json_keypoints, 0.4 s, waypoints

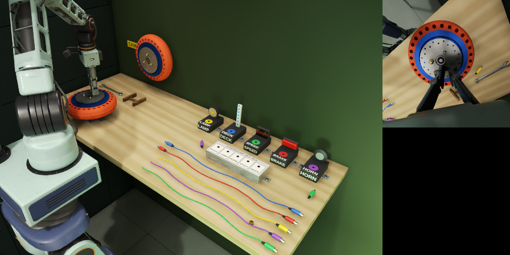R 418 359 996, -1 1 -100, 36 93 0, 12. Base. Camera -281 -752 1621, 65 53 -55, 64 -77 1
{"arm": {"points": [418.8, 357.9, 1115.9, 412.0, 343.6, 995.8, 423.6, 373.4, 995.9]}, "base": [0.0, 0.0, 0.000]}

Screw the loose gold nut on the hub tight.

{"arm": {"points": [419.7, 358.0, 1115.8, 409.1, 355.7, 995.9, 428.5, 360.9, 995.7]}, "base": [-0.1, -0.1, 0.000]}
